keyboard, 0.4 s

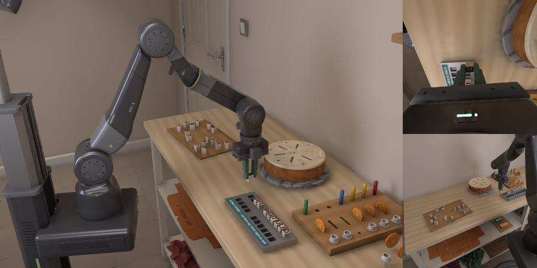R 134 716 1210, 0 100 1, 92 0 39, 19. Base. Camera 802, -2 42 91, 100 4 0

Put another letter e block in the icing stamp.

> d7 f18 s48 e1 x7
